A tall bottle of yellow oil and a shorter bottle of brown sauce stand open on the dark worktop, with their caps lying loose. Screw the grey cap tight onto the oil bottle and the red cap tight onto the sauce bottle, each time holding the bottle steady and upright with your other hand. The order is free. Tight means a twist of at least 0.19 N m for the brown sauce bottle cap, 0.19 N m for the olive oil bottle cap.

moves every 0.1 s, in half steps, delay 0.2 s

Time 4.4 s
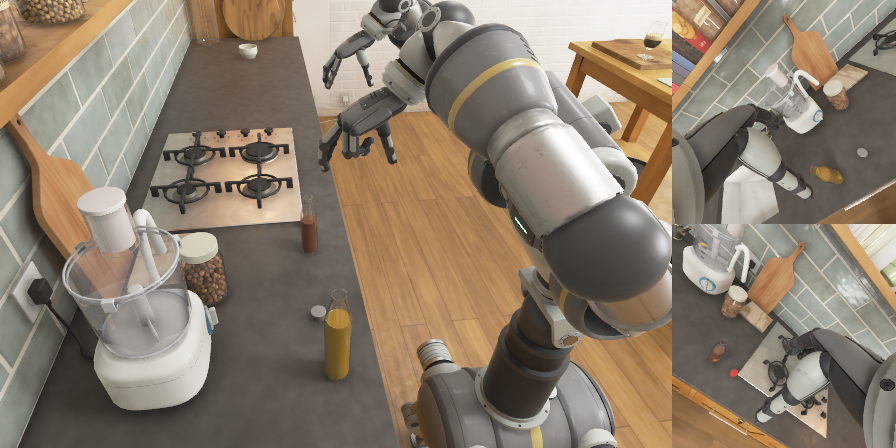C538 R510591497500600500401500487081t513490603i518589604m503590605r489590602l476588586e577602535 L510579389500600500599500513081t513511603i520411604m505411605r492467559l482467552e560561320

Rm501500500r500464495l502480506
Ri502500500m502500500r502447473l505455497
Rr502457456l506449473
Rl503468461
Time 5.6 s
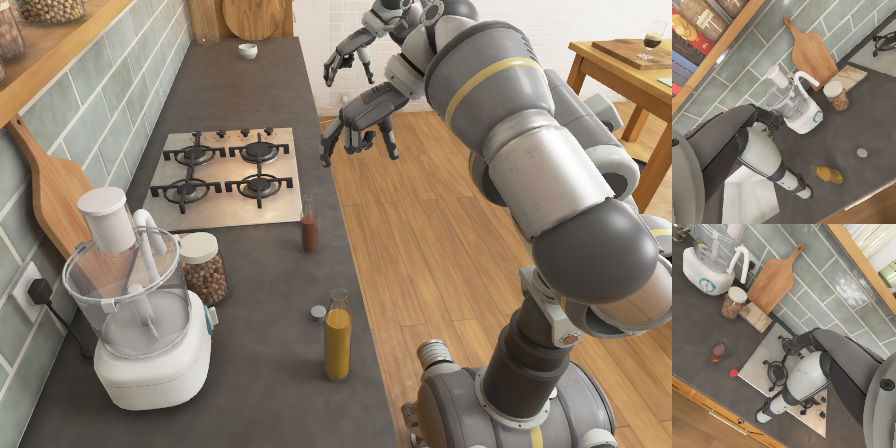C538 R511588497499600500401499487081t513489603i520589604m505590605r491534556l482533550e577601535 L511576389499600500599500513081t513511603i520411604m505411605r492466556l482467550e557562321

R494482501e488490497 L492484499e485508513
R494492499e490496497 L494492501e491502507
R500494500e502492500 L500492500e500496502
R500490500e498490498 L498490500e487514513
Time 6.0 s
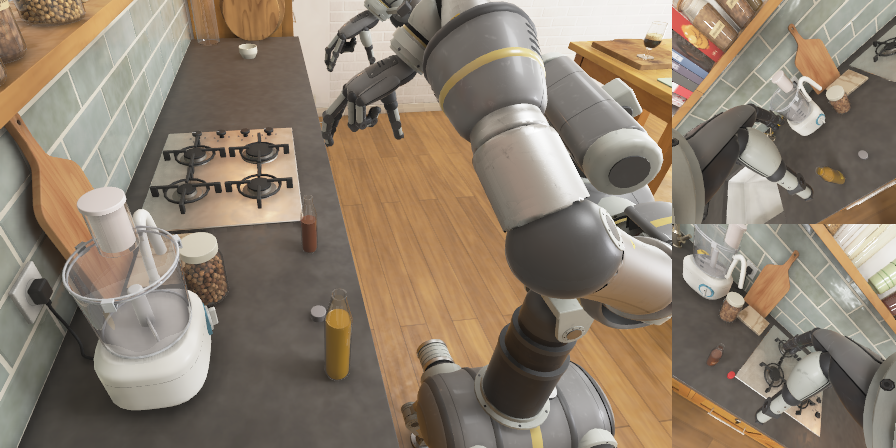C538 R511580497499600500401499487081t513489603i520589604m505590605r491534556l482533550e575596533 L511568389499600500599501513081t513511603i520411604m505411605r492466556l482467550e553564325

R496496498500500498500e490498495 L494496499500500498500e475530518
Re483510493 L490508499e485522511
hold
hold
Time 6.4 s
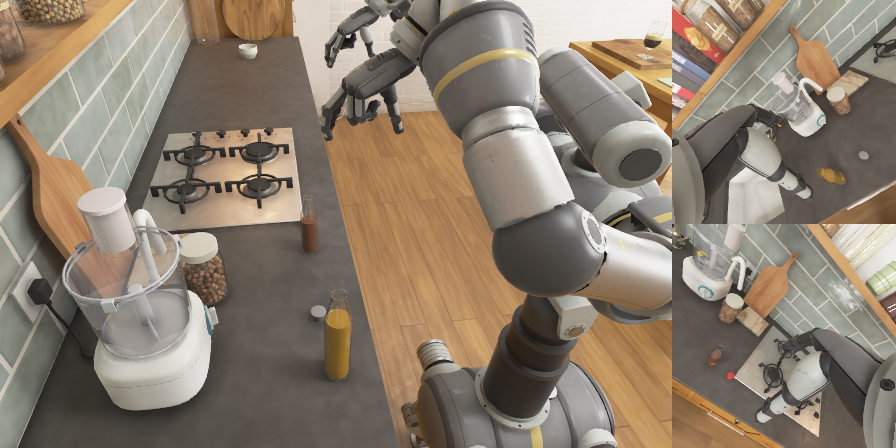C538 R511579497500600500401500487081t513489603i520589604m505590605r491534556l482533550e573595533 L511567389500600500599500513081t513511603i520411604m505411605r492466556l482467550e550567327

hold
R492514499t500502501i500495501m500498500 L497512506506498501500t500498501i500505501m500502500e503502492
R488530499t500505501i500492501m500494500 L495530514516498505500t500495501m500505500e499516486
R488550497t500508501m500491500 L498552526529496506500t500496501m500505500e492542477
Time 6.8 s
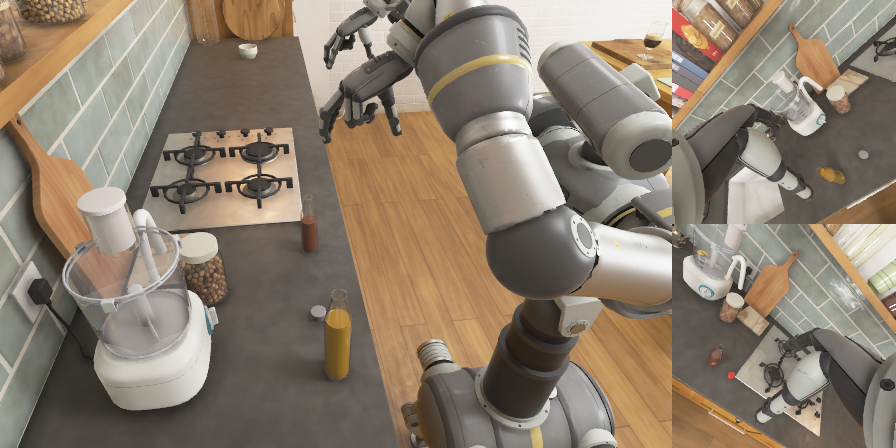C538 R511579497500600500401500487081t513489603i520589604m505590605r491534556l482533550e572596532 L511567389500600500599500513081t513511603i520411604m505411605r492466556l482467550e550568327

R480572496500502502500t500507501i500495500m500490500 L495572537541494506500t500496501i500502500m500501500
R469592495t500506500i500495500m500495500 L488592545549492510500t500499500i501500500m500501500
R467602495500502500500t500505500m500496500 L486604551555492511500i500499500
R469604495t499500500i500499500m500499500 L491608555557492511500i500499500
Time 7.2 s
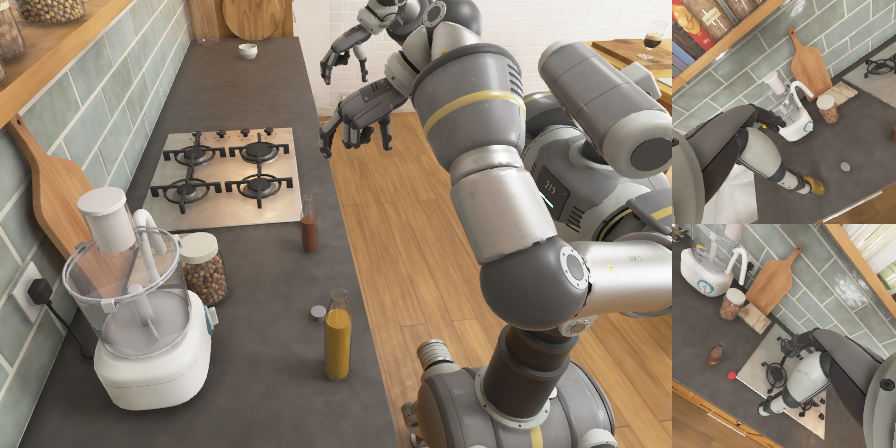C538 R507590496500600500401500488071t513497605i520580605m505581605r491534556l482533550e578598534 L510578395496598520599501517078t513506604i520417605m505415605r492466556l482467550e548576323

R469604493500502500500t500509501i500495501m500494500r500500498l500500499 L491610555557492513500
R467606493t500501500i500499500m500499500r500500499l500499500 L489612555555492513500
R467606493500496500500t500507500i500497500m500497500l500500499 L487612553551492512500
R467606493498486502500t500497499i500502499m500502500l500500501 L483610554545494512500e521626510
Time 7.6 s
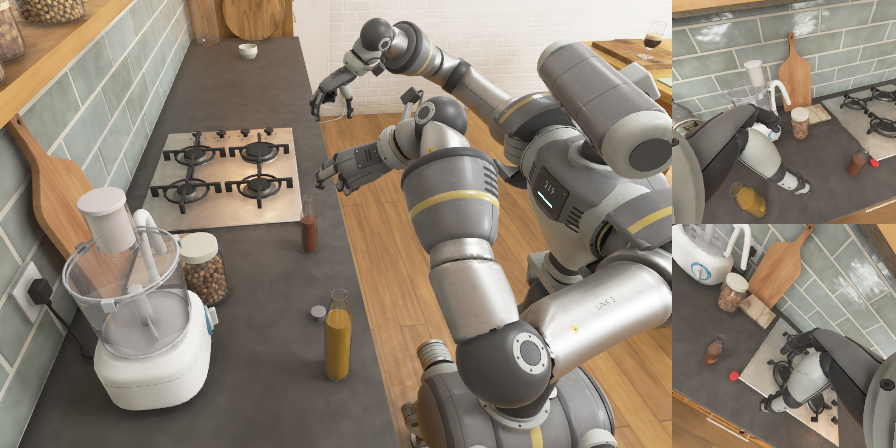C538 R500612495500600500401500489063t512501605i520576606m505577605r491534556l482533550e584601536 L507601408486581557597501523078t513505604i520416605m505415605r492466556l482467550e546602317

R467604493498474502500 L481610554541496512500e528624520
R467604491500460500500i500502500 L477612554539496513500e535626529
R465606487500452500500t500499500 L474614552537494513500e544626540
R465604487500448502500 L474612552535496513500
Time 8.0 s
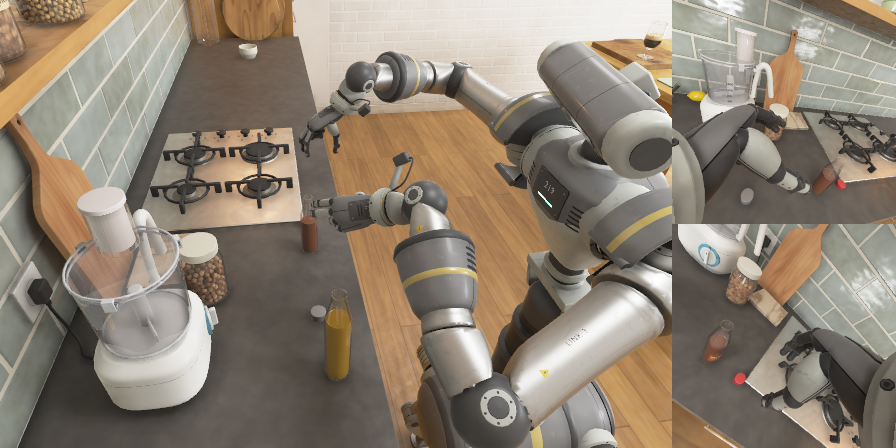C538 R493635493500600500402500479060t513503605i520576605m505576605r491534555l482533550e584603536 L503624420477554581596500527078t513506604i520416605m505415605r492466556l482467550e551630319

R469600491500448502500 L475608554533496511500
R475590492500456500500 L475602558529496510500e559600575
R479576494500466500500 L475594562525496508500e551580582
R488558495502480500500 L479576560515498507500
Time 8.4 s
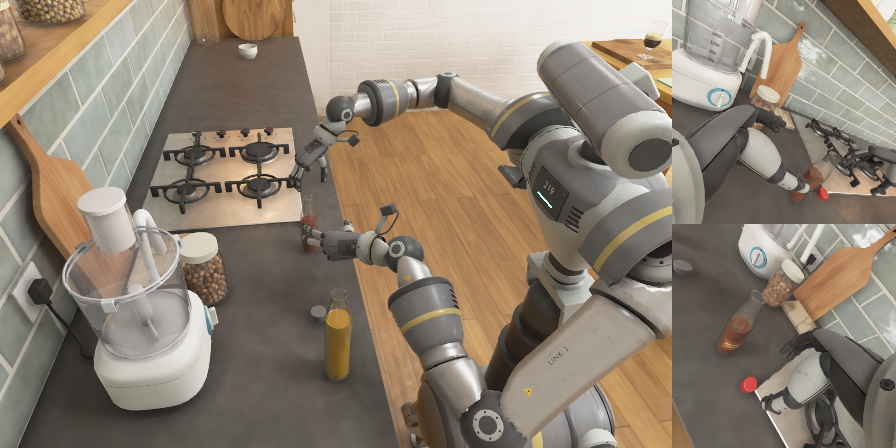C538 R486658491500600500417500444062t512502604i520576605m505577605r491534555l482533551e576610534 L497647433471529591595500530078t513506604i520416605m505415605r492466556l482467550e562657330

R496540496502490502500 L481558556508500503500
R500524500500496502500 L484536542
R500514500 L490522527
R500506500 L495508512
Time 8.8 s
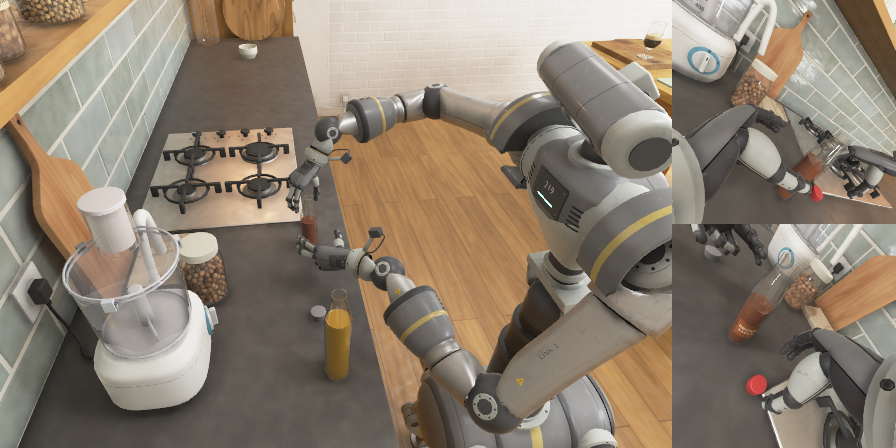C538 R483671490500600500428500431062t512502604i520576605m505577605r491534555l482533551e571616531 L493664446469516594595500531078t513506604i520416605m505416605r492466556l482467550e570670347

hold
R500500500
L500500500
hold
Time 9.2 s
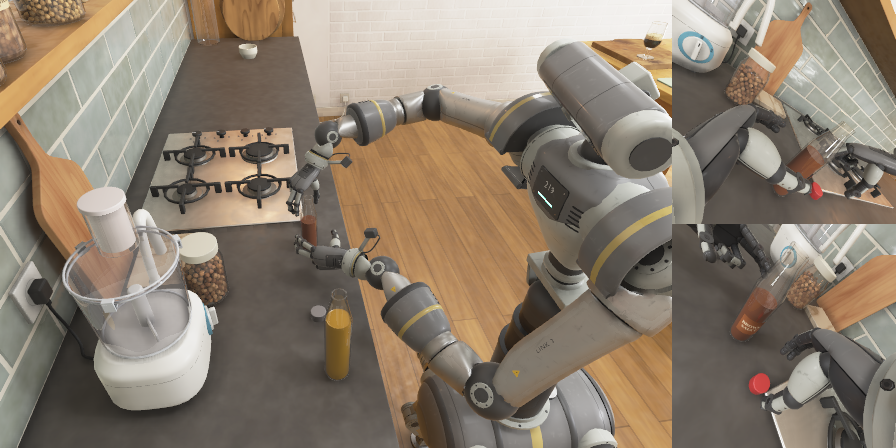C538 R483673490500600500428500430062t512502604i520576605m505577605r491534555l482533551e571616531 L491667449469515594595500531078t513506604i520416605m505416605r492466556l482467550e571671351

hold
hold
R498506500t500504500i500497500m500497500 L497502506t500495500i500504500m500504500
R498514500t500505500i500496500m500495500 L493504515t500494500i500505500m500505500
